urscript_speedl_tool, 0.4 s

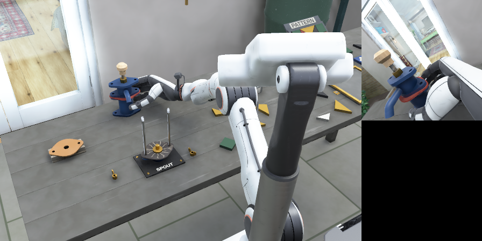R -206 879 1255, -89 33 -30, -34 -6 94, 84, tips 20 14 176, 30 119 178, 5 119 178, -18 119 173, -39 121 155. Base. Camera 944, 0 62 78, 100 0 0

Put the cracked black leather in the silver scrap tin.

speedl(in_tool([-0.006, 0.000, -0.144, 0.00, 0.04, -0.07]), a=5)
rq_move(93)
set_thumb([0.000, 0.000, 0.000])
set_index([0.000, 0.000, 0.000])
set_middle([0.000, 0.000, 0.000])
set_ring([0.000, 0.000, 0.000])
set_little([0.000, 0.000, 0.000])
set_base([0.000, 0.000, 0.000])
